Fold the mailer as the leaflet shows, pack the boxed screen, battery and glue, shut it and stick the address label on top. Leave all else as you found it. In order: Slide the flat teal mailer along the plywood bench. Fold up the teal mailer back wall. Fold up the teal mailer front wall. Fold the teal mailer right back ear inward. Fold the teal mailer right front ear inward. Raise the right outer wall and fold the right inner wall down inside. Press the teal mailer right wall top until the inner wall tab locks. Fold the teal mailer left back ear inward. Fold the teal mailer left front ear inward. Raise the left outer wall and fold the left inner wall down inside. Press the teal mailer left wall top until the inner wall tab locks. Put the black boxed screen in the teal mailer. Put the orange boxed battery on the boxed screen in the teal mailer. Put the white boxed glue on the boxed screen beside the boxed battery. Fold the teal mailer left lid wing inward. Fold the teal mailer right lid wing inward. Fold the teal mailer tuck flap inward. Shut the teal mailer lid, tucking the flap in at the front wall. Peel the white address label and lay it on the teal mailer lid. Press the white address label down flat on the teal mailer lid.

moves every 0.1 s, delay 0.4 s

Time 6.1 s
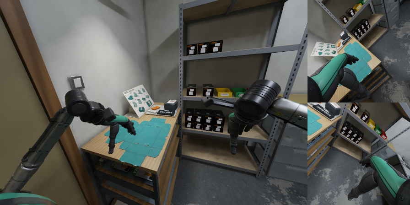C520 R567572329500600500552500585096t515488623i521606624m504606625r487607622l472604602e600550241 L465569334500600500448500415096t515512623i521394624m504394625r487393622l472396602e397578286 E532512

hold
R500497499e500495499 L500497500
R500491499e501483497 L500491499e502495500
R499482499e500471494 L499484499e502489500
R499476499501500500500e498465493 L499478499501500500500e501482499
R500473499e497463493 L499474499e500476500
R500473499e496465494 L500473499e500474500
R500475500e496468495 L500475500e499475499
R500478501e496470496 L500478500e499477498
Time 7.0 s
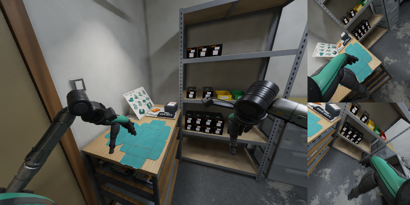C519 R568571330501600500552500585096t515488623i521606624m504606625r487607622l472604602e601547241 L466569335500600501448501415096t515512623i521394624m504394625r487393622l472396602e398579287 E532512

R500481500e496473496 L500480500e499479498
R500481500e496475496 L500480500e500479498
R500479500e496473496 L500479500e500478498
R500480500e496474497 L500480500e500479497
R500480500e496474497 L500480500e500479498
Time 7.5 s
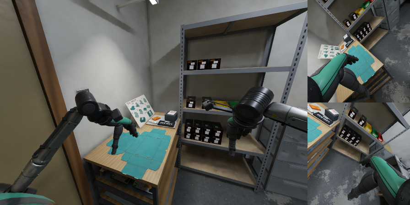C517 R571572336501600500553499585096t515488623i521606624m504606625r487607622l472604602e603543243 L469569341500600501447501415096t515512623i521394624m504394625r487393622l472396602e402581293 E532512

R500481500e497474497 L500481500e500479498
R500482500e497475497 L501481501e500480499
R501485500e497477498 L501485500499500500500e501483498
R501491500e498482498 L500491500e502489496
Re499489499
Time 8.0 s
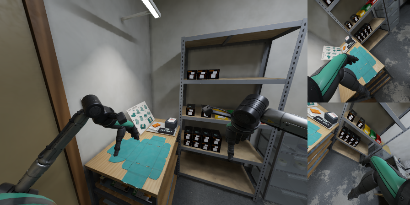C515 R574573339501600500553499585096t515488623i521606624m504606625r487607622l472604602e603542245 L471570345500600501447501415096t515512623i521394624m504394625r487393622l472396602e404582296 E532512

R500501500499500500500
hold
hold
hold
hold
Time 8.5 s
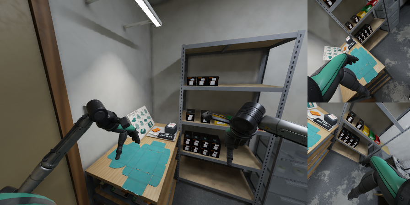C514 R575577341501600500553499585096t515488623i521606624m504606625r487607622l472604602e603540246 L473574347500600500447500415096t515512623i521394624m504394625r487393622l472396602e406583297 E532512

B502497504
B505493509
L502499500 B509489515
B512485519
B516481525
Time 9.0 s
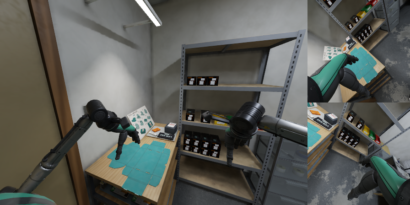C514 R575577341501600500553500585096t515488623i521606624m504606625r487607622l472604602e603540246 L473574347500600500447500415096t515512623i521394624m504394625r487393622l472396602e405583297 E532512

B519477530
R501500500 B521474535
B524471539
B527468544
B530464548
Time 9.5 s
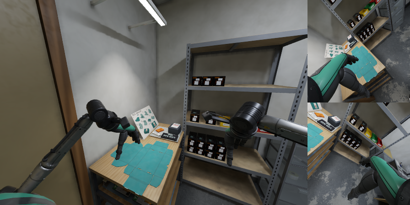C514 R575577341501600500553500585096t515488623i521606624m504606625r487607622l472604602e602540244 L473574347500600500447501415096t515512623i521394624m504394625r487393622l472396602e405583298 E532512

B533461552
B536459556
B538457560
B540454563
B542452566
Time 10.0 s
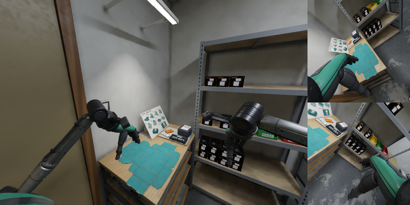C514 R575577341501600500553500585096t515488623i521606624m504606625r487607622l472604602e601540244 L473574347500600500447501415096t515512623i521394624m504394625r487393622l472396602e405583298 E532512

B544451568
B545449570
B546447572
B547447574
B548446575
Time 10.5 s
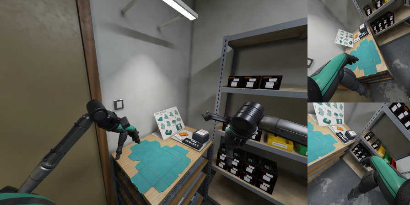C514 R575577342501600500553500585096t515488623i521606624m504606625r487607622l472604602e600540243 L473574347500600501447501415096t515512623i521394624m504394625r487393622l472396602e404583299 E532512

B549446576
B549445576
B549445576
B548446575
B547447574
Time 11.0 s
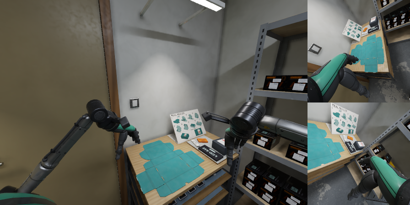C514 R575577342501600500553500585096t515488623i521606624m504606625r487607622l472604602e600540243 L473574347500600501447501415096t515512623i521394624m504394625r487393622l472396602e404583299 E532512

B547447573
B546448572
B545449570
B543451567
B541453565
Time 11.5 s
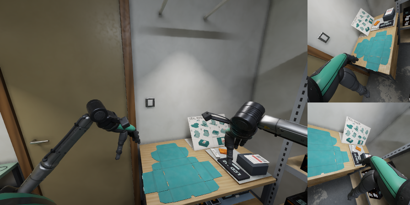C514 R575577341501600500553500585096t515488623i521606624m504606625r487607622l472604602e599540243 L473574347500600501447501415096t515512623i521394624m504394625r487393622l472396602e403583299 E532512

B539455562
B537457558
B534460554
B532463551
B529465547
